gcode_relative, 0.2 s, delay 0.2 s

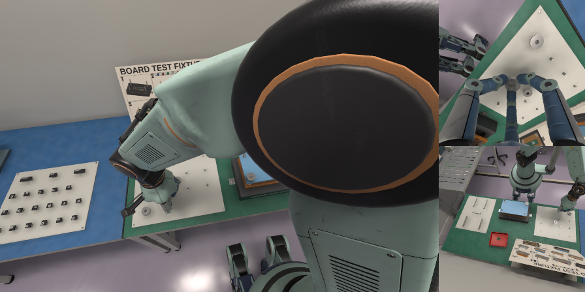R 264 321 78, 0 0 -100, 98 22 0, 20, tips 0 -17 146, 16 10 146, -16 9 145. Base. Head -10 56. Camera 50 198 643, 55 -10 -83, -17 -98 0

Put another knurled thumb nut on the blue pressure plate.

G91 G1 X9.8 Y-45.3 Z21.1 A-0.1 B0.0 C13.4 S5.3
